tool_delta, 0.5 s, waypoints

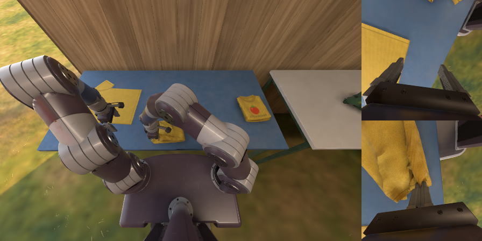R -147 692 285, 0 100 0, -3 0 -100, 4. L -377 611 339, 0 100 0, 10 0 -99, 90. Base. Head 0 60. Camera 750, 0 87 50, 100 0 0

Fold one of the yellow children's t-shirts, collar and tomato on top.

R499503504500501499496 L500500500500500500500 B500500500
